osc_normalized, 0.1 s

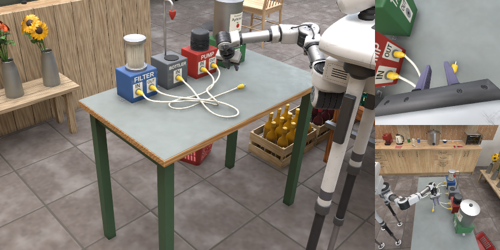R 772 -185 104, 11 -61 -78, -98 -19 1, 32. Camera -201 1397 894, 53 -67 -52, -78 -63 2

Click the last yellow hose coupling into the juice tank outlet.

[-0.059, -0.010, -0.034, -0.004, 0.005, -0.162, 0.42]
